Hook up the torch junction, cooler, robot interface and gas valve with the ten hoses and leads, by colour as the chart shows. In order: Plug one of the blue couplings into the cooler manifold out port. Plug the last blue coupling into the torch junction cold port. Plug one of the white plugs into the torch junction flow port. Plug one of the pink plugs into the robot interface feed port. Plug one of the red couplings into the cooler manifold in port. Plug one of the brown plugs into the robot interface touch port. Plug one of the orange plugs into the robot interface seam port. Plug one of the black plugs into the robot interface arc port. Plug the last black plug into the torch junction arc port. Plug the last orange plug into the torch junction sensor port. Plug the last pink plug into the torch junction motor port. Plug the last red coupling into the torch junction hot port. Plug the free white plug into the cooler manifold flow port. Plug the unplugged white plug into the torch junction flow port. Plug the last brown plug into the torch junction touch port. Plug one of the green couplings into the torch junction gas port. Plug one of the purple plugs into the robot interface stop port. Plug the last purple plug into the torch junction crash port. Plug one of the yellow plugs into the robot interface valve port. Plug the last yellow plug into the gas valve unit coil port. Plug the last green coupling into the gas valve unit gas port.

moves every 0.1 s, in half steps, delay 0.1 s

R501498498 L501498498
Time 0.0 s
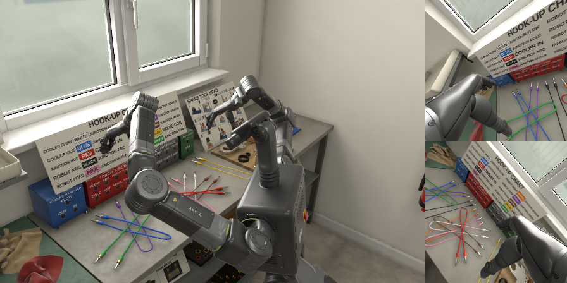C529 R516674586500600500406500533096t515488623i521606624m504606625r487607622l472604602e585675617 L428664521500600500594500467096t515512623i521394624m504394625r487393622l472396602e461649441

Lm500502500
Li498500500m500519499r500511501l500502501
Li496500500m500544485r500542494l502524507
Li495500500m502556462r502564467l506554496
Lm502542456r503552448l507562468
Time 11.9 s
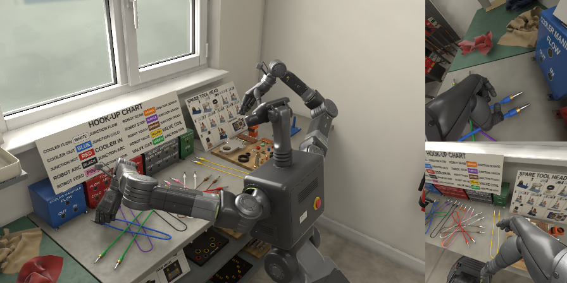C529 R548668623485579440430534563096t515488623i521606624m504606625r487607622l472604602e635671631 L402743525483597518533489594006t518468607i518437608m506457575r490460567l479461560e451672472

L497526495e495528495
L498514490498500500500
L496506482494500501500
L494504477491500504500
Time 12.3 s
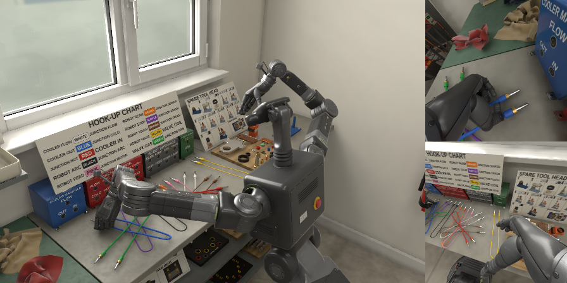C529 R548668623485579440430534563096t515488623i521606624m504606625r487607622l472604602e635671631 L400750524483597520533487593007t518469607i518437608m506457575r490460566l479461560e450677471

L493504479489500505500
L496508484487500505500
L498510490487500505500
L499512496489500505500
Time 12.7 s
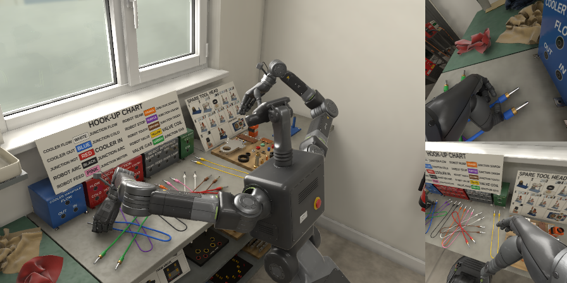C529 R549668623485579441430534563096t515488623i521606624m504606625r487607622l472604602e635671631 L399751521481597513534494594007t517469607i518437608m506457575r490460566l479461560e450678472

L500510498492500502500
hold
Lt501500500
hold
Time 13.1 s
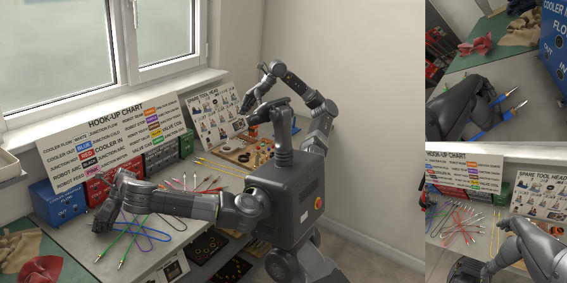C529 R549668623485579440430534563096t515488623i521606624m504606625r487607622l472604602e635670631 L399751520479597509534499594006t517468606i518437608m506457575r490460566l479461560e450678474

hold
L500506500498490500500
L499502502498480500500
L499498504496476499500t501501500
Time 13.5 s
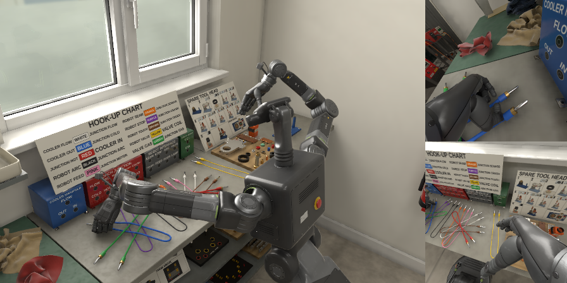C529 R549668623485579440430534563096t515488623i521606624m504606625r487607622l472604602e635671631 L399751520479597509533498594006t517468606i518437608m506457575r490460566l479461560e449678474

L499494506496476499500
L501494504498484500500
hold
hold
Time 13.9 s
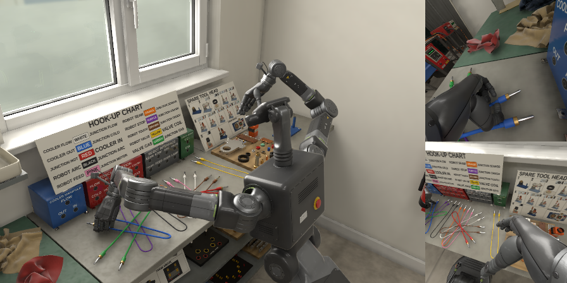C529 R548668624485579440430534563096t515488623i521606624m504606625r487607622l472604602e635671631 L399751521478597504519500598007t518469606i518437608m506457575r490460566l479461560e449679479

hold
hold
Lt499499500i500502500
Lt499495500i500505500
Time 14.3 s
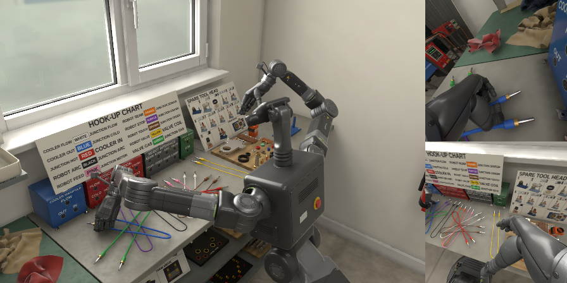C529 R549668623485579441430534563096t515488623i521606624m504606625r487607622l472604602e635671631 L399751521478597504518500598007t518469606i518437608m506457575r490460566l479461560e450679479

hold
Lt500496500i500505500
Li501505500
Li501505500
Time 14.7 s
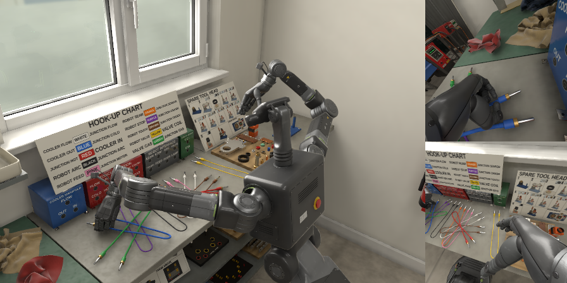C529 R549668623485579440430534563096t515488623i521606624m504606625r487607622l472604602e635671631 L399751521478597504518500598001t517465606i518442608m506457575r490460566l479461560e450679479

Lt500498500i500505500
Lt500500501i500504499
Lt501497498i501504497m500500499l500500499
L501490498i501505496m500500497r500500498l500500498
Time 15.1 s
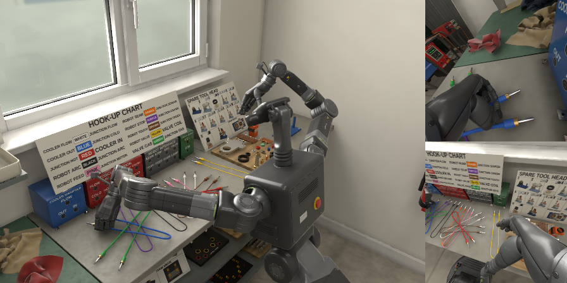C529 R549668623485579440430534563096t515488623i521606624m504606625r487607622l472604602e635671631 L399750521478597504518500598000t517464607i519446609m506457575r490460566l479461560e450679479

L501480498t501494496i501507496
L505456497t500493497m500500497r500500497l500499498
L509438496t501492496i502508496r500499498
L513432495m500500498r500499498
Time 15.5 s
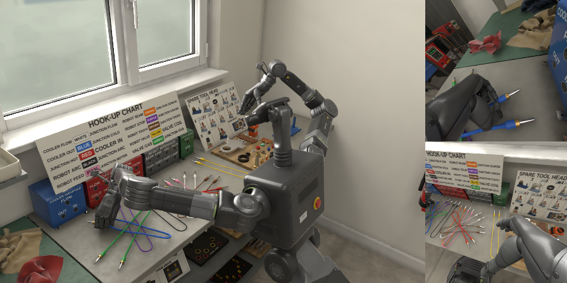C529 R548668623485579440430534563096t515488623i521606624m504606625r487607622l472604602e635671631 L399747521478597504518500598000t518465606i519447608m506456572r490460564l479461558e450677478

L514440497t501491496i502509495l500500499
L508460498t501490495i500509494
hold
L501496498t501488494i497509494m500500499r500500499l501500499
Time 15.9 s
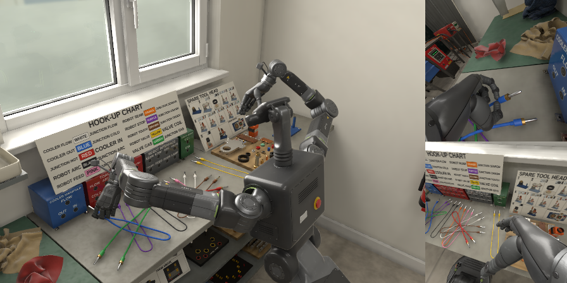C529 R549668623485579440430534563096t515488623i521606624m504606625r487607622l472604602e635671631 L401736521477597505518500598000t517465607i524448608m506456570r490459562l478460556e451672476

hold
Lt502487493i499511493
Lt502486492i500512492m500500499
Li501513491r500499499l500500499
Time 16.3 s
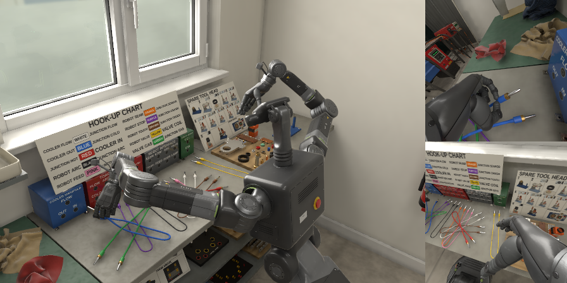C529 R548668623485579440430534563096t515488623i521606624m504606625r487607622l472604602e635671631 L401736521478597504518500598000t517464607i521447609m506456569r490459561l479460555e451672476

Lt503485491i503514490
Lt503484491i504515490m500500499
L503492497500502502500t503485491i503514490m500499498r499499498l500499498
L507480496504504507500m500500497r499500497
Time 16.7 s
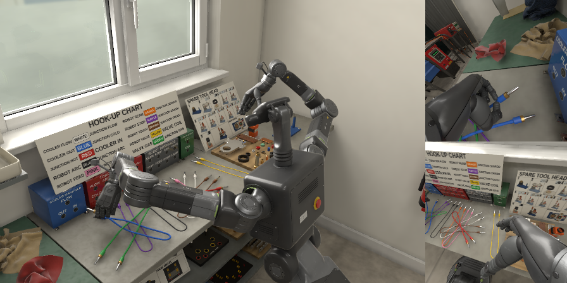C529 R548668623485579440430534563096t515488623i521606624m504606625r487607622l472604602e635671631 L401736521478597504518500598000t516464607i519447609m506456568r490458560l479460555e451672476

L515462494508510515500m500500497r500499497l500499498
L523444492512516524500m500500497l500499498
L532422488516522533500
L538402487520526540500t503482489i503516488m500499498r500499499e524462412
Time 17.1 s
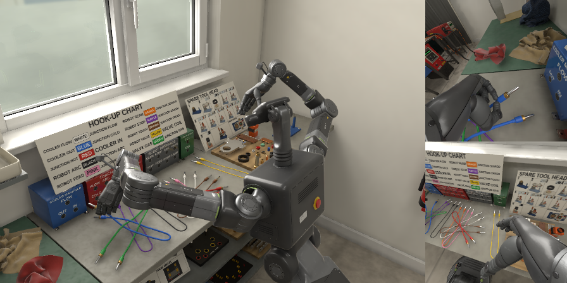C529 R548668623485579440430534563096t515488623i521606624m504606625r487607622l472604602e635671631 L403729520469595510524498597000t517464607i519447609m506456564r490457557l478459552e452668469

L544388485525530543500t503480487i504518486
L548380484525530545500i504519485m500499500
L550378484525530543500t503479487
L548376484524530541500t504478486i505520484m500500501r500501500
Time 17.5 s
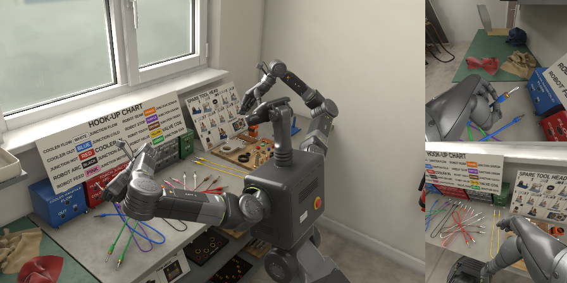C529 R549668623485579440430534563096t515488623i521606624m504606625r487607622l472604602e635670631 L411708518448579532544493590000t516464607i519447609m506455563r490457557l478458551e457663450

L548374484526528539500l501500501
L548376484525528537500t504477485i505521483m500501501r500501501
L546376487525526535500t504477484
L545376489524526533500t504476483i505522482m500500501
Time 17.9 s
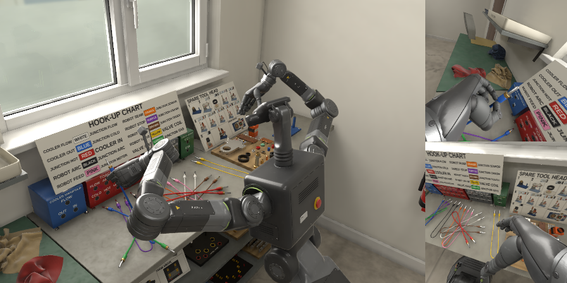C529 R548668623485579440430534563096t515488623i521606624m504606625r487607622l472604602e635670631 L419683517438556555562493578000t517464608i519447609m506455564r490458557l479458552e463665434

L543372492524524531500e514528464
L539370493523524529500t505475482i506523481m500499500r499499499e507528478
L535372494523522527500t505474481e505516486
L534370494521520526500i506524480l500500499e504502493
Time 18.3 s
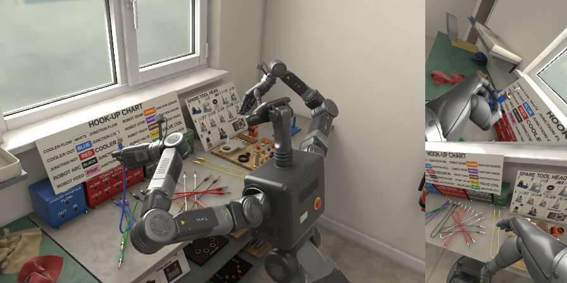C529 R549668623485579440430534563096t515488623i521606624m504606625r487607622l472604602e635671631 L427661516438536570574496567000t517464608i519447609m506455564r490458558l479458552e467670426

L534370496520520524500t505473480i506524479e502492501
L534370498519520520500e497488511
L533368500521518518500t504472478i506524478m500500499e497476515
L533368498518516516500e493470524
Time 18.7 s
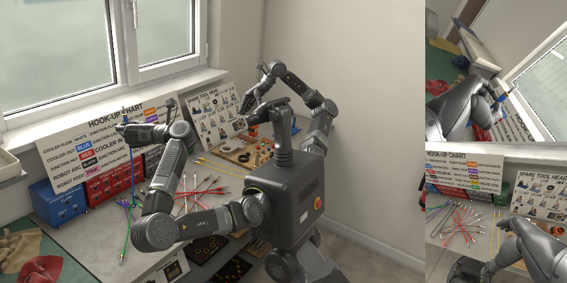C529 R549668623485579441430534563096t515488623i521606624m504606625r487607622l472604602e635670631 L435632515446513583584501554000t517464608i519447609m506455564r490457557l478458551e467670426

L529372499518514514500t505471477i507525477r500500499e492466529
L523378501515514511500
L513382503514512509500
L505384505514510507500
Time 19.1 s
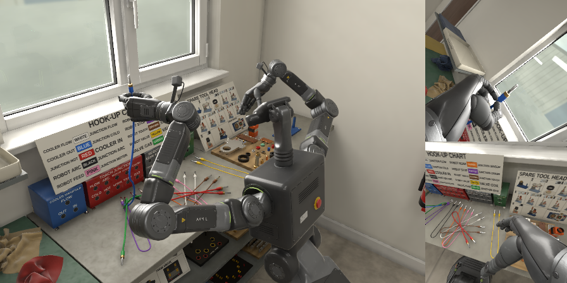C529 R549668623485579441430534563096t515488623i521606624m504606625r487607622l472604602e635670631 L440607516454499589589503546000t517464608i519447609m507455563r490457556l478458551e466663432

L498390507512508507500e495458548
L490396509512506505500
L486402510511506503500
L485404508511504502500
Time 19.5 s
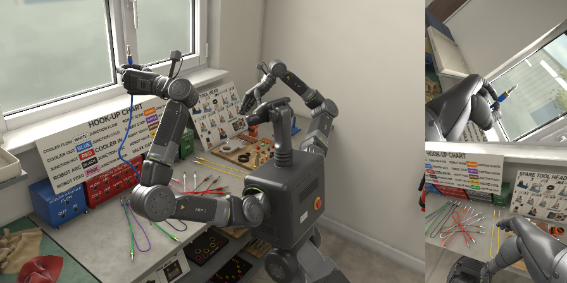C529 R549668623485579441430534563096t515488623i521606624m504606625r487607622l472604602e635671631 L440585517460490591591503540000t517464608i519447609m507455563r490457556l478458551e465654441

L485408506508504500500
L486412503506502501500
L488422503506502501500
L490434502506500501500
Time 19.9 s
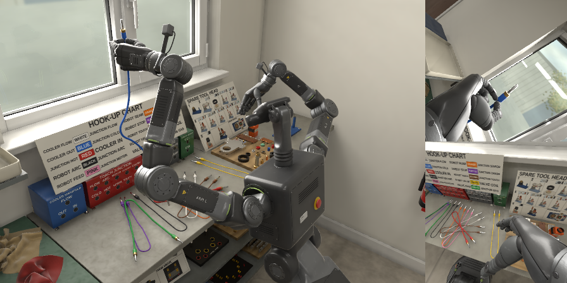C529 R549668623485579441430534563096t515488623i521606624m504606625r487607622l472604602e635670631 L437567519463486592593501538000t517464608i519447609m507455563r490457556l478458551e468644450

L492450500506500499500
L494466499
L497478497
hold
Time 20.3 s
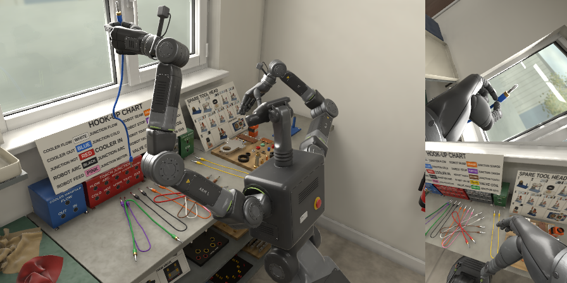C529 R549668623485579440430534563096t515488623i521606624m504606625r487607622l472604602e635670631 L435556520464483592593500537000t517464608i519447609m507455563r490457556l478458551e471638456

hold
hold
hold
hold
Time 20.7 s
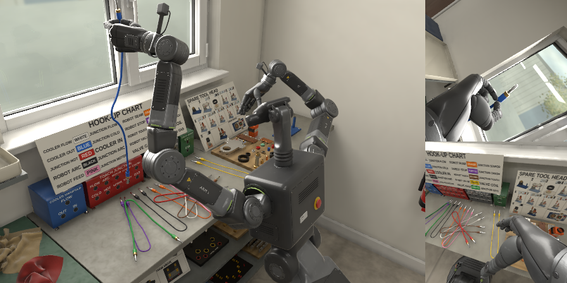C529 R549668623485579440430534563096t515488623i521606624m504606625r487607622l472604602e635670631 L435555520463483591593500537000t517464608i519447609m507455563r490457556l478458551e471637457

hold
hold
hold
hold
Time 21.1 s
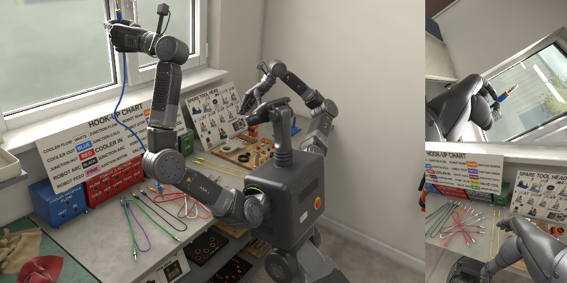C529 R549668623485579440430534563096t515488623i521606624m504606625r487607622l472604602e635670631 L435555520463483591593500537000t517464608i519447609m507455563r490457556l478458551e471637457

hold
hold
hold
hold
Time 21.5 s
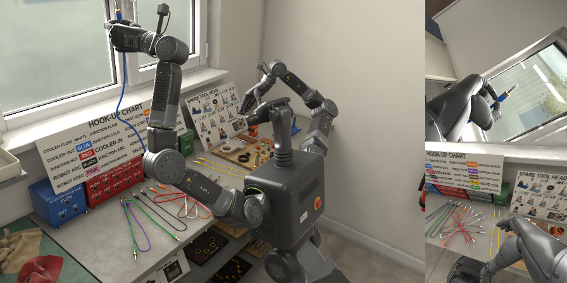C529 R549668623485579440430534563096t515488623i521606624m504606625r487607622l472604602e635670631 L435555520463483591593500537000t517464608i519447609m507455563r490457556l478458551e471637457

hold
hold
hold
hold
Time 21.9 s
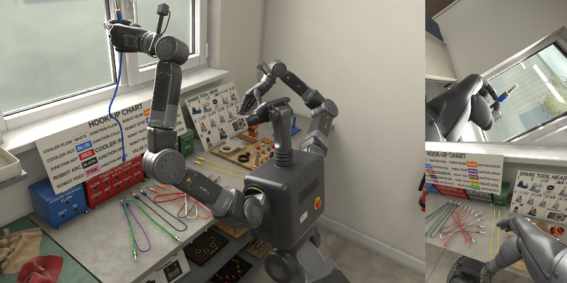C529 R549668623485579440430534563096t515488623i521606624m504606625r487607622l472604602e635670631 L435555520463483591593500537000t517464608i519447609m507455563r490457556l478458551e471637457

hold
hold
hold
hold
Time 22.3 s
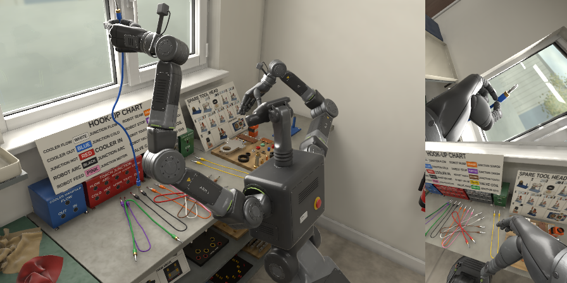C529 R549668623485579440430534563096t515488623i521606624m504606625r487607622l472604602e635670631 L435555520463483591593500537000t517464608i519447609m507455563r490457556l478458551e471637457

hold
hold
hold
hold
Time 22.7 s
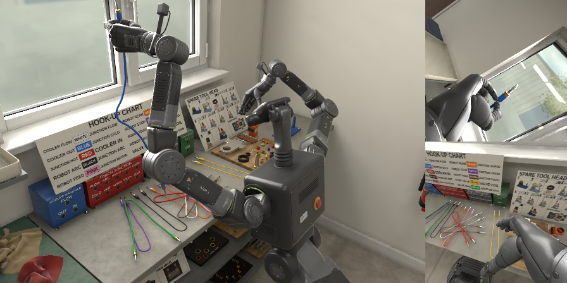C529 R549668623485579440430534563096t515488623i521606624m504606625r487607622l472604602e635670631 L435555520463483591593500537000t517464608i519447609m507455563r490457556l478458551e471637457

hold
hold
hold
hold
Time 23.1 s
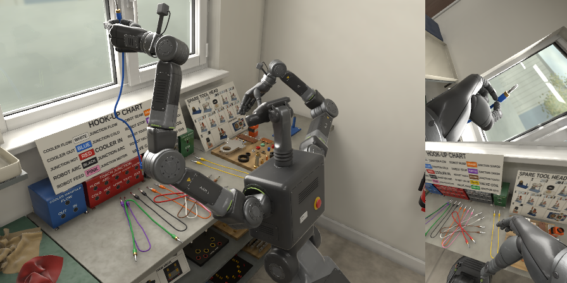C529 R549668623485579440430534563096t515488623i521606624m504606625r487607622l472604602e635670631 L435555520463483591593500537000t517464608i519447609m507455563r490457556l478458551e471637457

hold
hold
hold
hold
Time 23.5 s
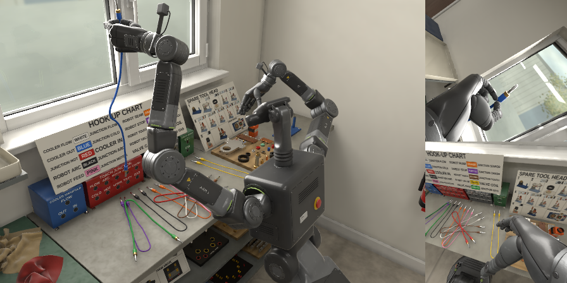C529 R549668623485579440430534563096t515488623i521606624m504606625r487607622l472604602e635670631 L435555520463483591593500537000t517464608i519447609m507455563r490457556l478458551e471637457

hold
hold
hold
hold
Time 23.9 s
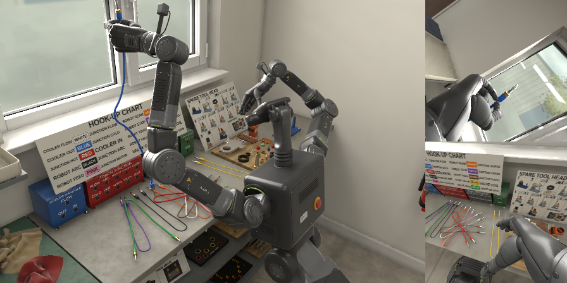C529 R549668623485579440430534563096t515488623i521606624m504606625r487607622l472604602e635670631 L435555520463483591593500537000t517464608i519447609m507455563r490457556l478458551e471637457

hold
hold
hold
hold
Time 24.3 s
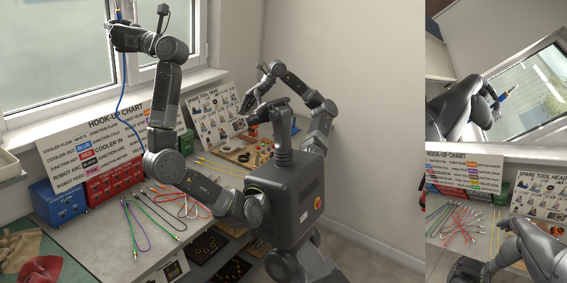C529 R549668623485579440430534563096t515488623i521606624m504606625r487607622l472604602e635670631 L435555520463483591593500537000t517464608i519447609m507455563r490457556l478458551e471637457

hold
hold
hold
hold
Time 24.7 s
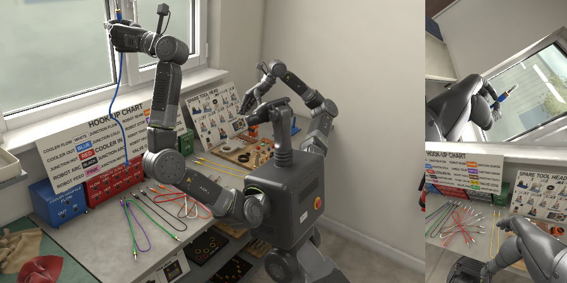C529 R549668623485579440430534563096t515488623i521606624m504606625r487607622l472604602e635670631 L435555520463483591593500537000t517464608i519447609m507455563r490457556l478458551e471637457

hold
hold
hold
hold
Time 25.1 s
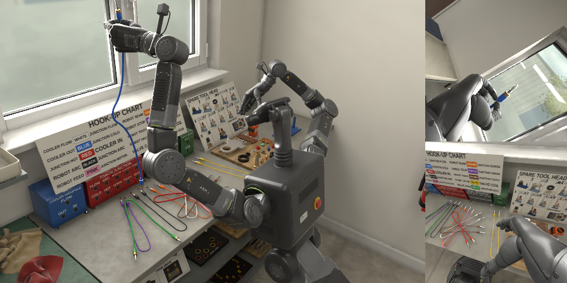C529 R549668623485579440430534563096t515488623i521606624m504606625r487607622l472604602e635670631 L435555520463483591593500537000t517464608i519447609m507455563r490457556l478458551e471637457

hold
hold
hold
hold
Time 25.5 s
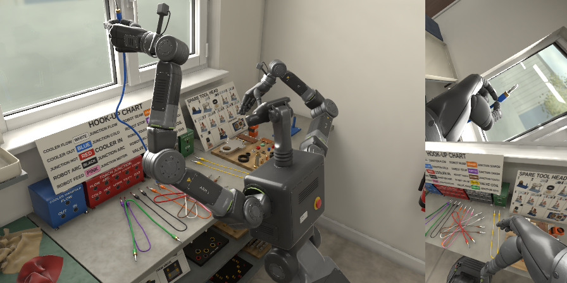C529 R549668623485579440430534563096t515488623i521606624m504606625r487607622l472604602e635670631 L435555520463483591593500537000t517464608i519447609m507455563r490457556l478458551e471637457

hold
hold
hold
hold
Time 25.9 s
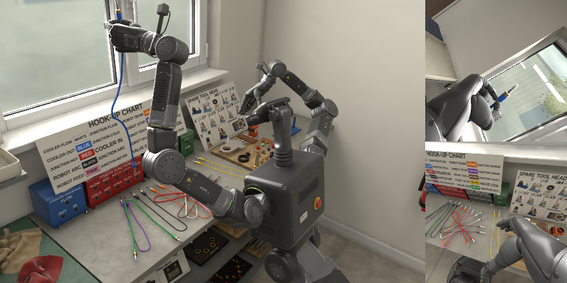C529 R549668623485579440430534563096t515488623i521606624m504606625r487607622l472604602e635670631 L435555520463483591593500537000t517464608i519447609m507455563r490457556l478458551e471637457

hold
hold
hold
hold
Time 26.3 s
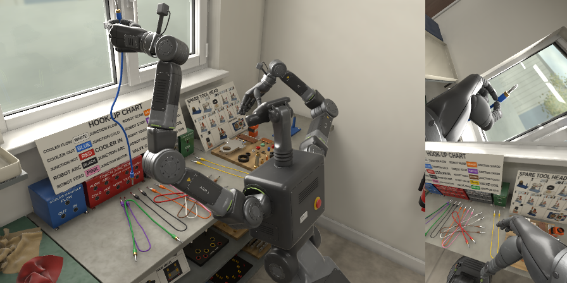C529 R549668623485579440430534563096t515488623i521606624m504606625r487607622l472604602e635670631 L435555520463483591593500537000t517464608i519447609m507455563r490457556l478458551e471637457

hold
hold
hold
hold
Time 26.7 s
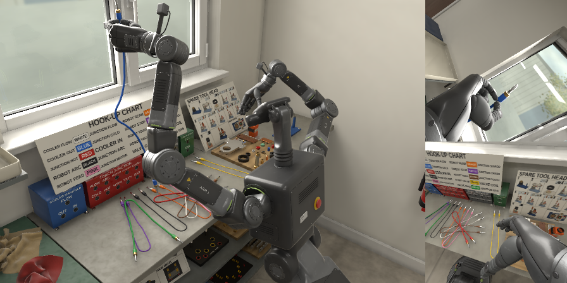C529 R549668623485579440430534563096t515488623i521606624m504606625r487607622l472604602e635670631 L435555520463483591593500537000t517464608i519447609m507455563r490457556l478458551e471637457

hold
hold
hold
hold
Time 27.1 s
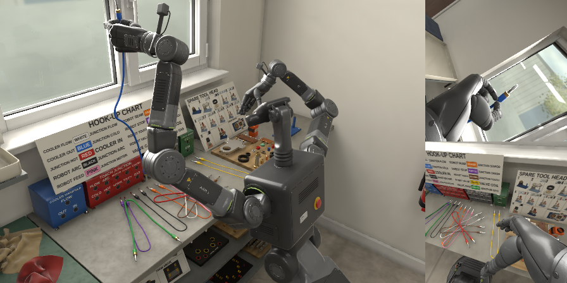C529 R549668623485579440430534563096t515488623i521606624m504606625r487607622l472604602e635670631 L435555520463483591593500537000t517464608i519447609m507455563r490457556l478458551e471637457

hold
hold
hold
hold
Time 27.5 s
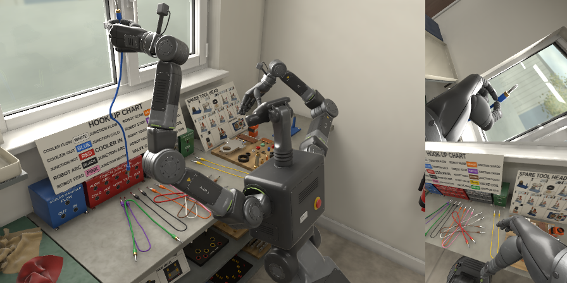C529 R549668623485579440430534563096t515488623i521606624m504606625r487607622l472604602e635670631 L435555520463483591593500537000t517464608i519447609m507455563r490457556l478458551e471637457

hold
hold
hold
hold
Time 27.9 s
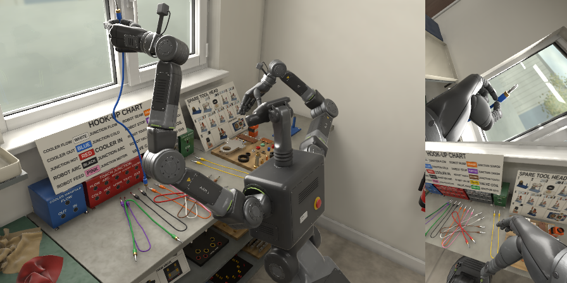C529 R549668623485579440430534563096t515488623i521606624m504606625r487607622l472604602e635670631 L435555520463483591593500537000t517464608i519447609m507455563r490457556l478458551e471637457

hold
hold
hold
hold
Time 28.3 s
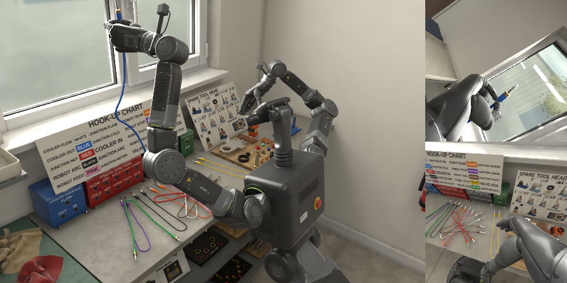C529 R549668623485579440430534563096t515488623i521606624m504606625r487607622l472604602e635670631 L435555520463483591593500537000t517464608i519447609m507455563r490457556l478458551e471637457

hold
hold
hold
hold
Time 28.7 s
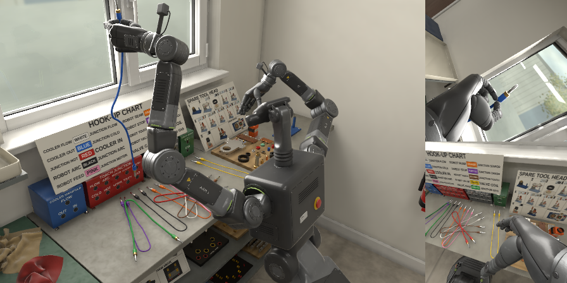C529 R549668623485579440430534563096t515488623i521606624m504606625r487607622l472604602e635670631 L435555520463483591593500537000t517464608i519447609m507455563r490457556l478458551e471637457

hold
hold
hold
hold
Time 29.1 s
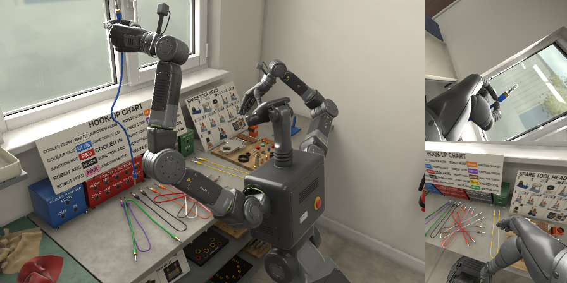C529 R549668623485579440430534563096t515488623i521606624m504606625r487607622l472604602e635670631 L435555520463483591593500537000t517464608i519447609m507455563r490457556l478458551e471637457

hold
hold
hold
hold
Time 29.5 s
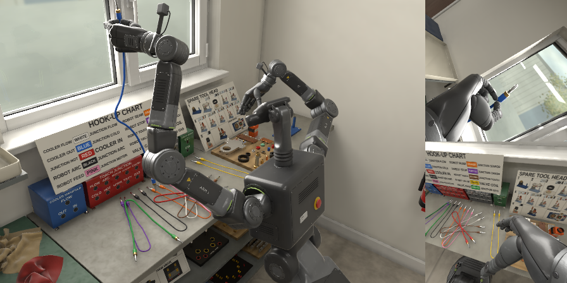C529 R549668623485579440430534563096t515488623i521606624m504606625r487607622l472604602e635670631 L435555520463483591593500537000t517464608i519447609m507455563r490457556l478458551e471637457

L498502499
L493506498
L485514497
L479520497
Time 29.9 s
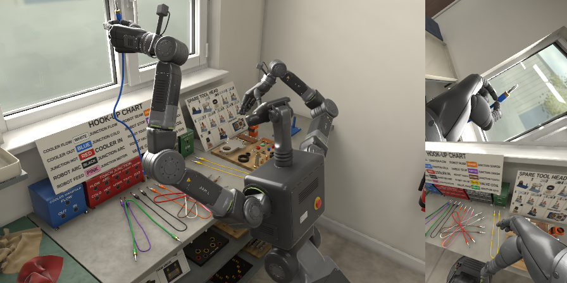C529 R549668623485579440430534563096t515488623i521606624m504606625r487607622l472604602e635670631 L434556520463483591593500537000t517464608i519447609m507455563r490457556l478458551e471638456

L468530497
L464536496
L458540498498500500500
L458542498
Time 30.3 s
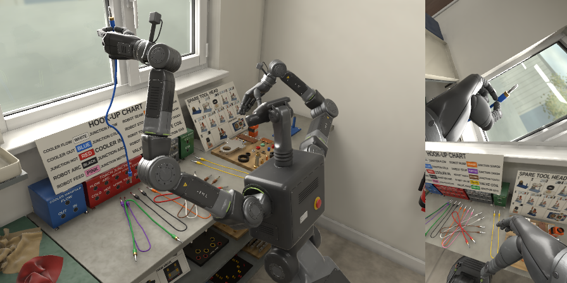C529 R549668623485579440430534563096t515488623i521606624m504606625r487607622l472604602e635670631 L429562520463483591593500537000t517464608i519447609m507455563r490457556l478458551e468642454

L456542498
L458544498500500498500
L458544498
L458542498
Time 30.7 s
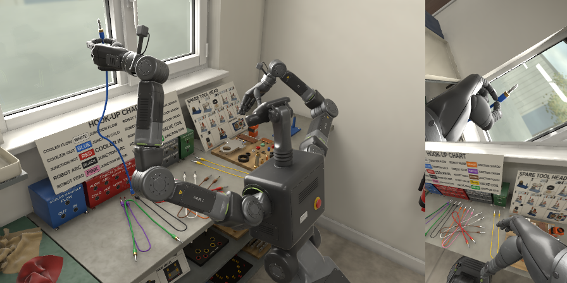C529 R548668623485579441430534563096t515488623i521606624m504606625r487607622l472604602e635670631 L420570520463484592593500537000t517464608i519447609m507455563r490457556l478458551e464649451

L458542498498500500500
L459542500
L458542498e493526481
L458542498498500499500
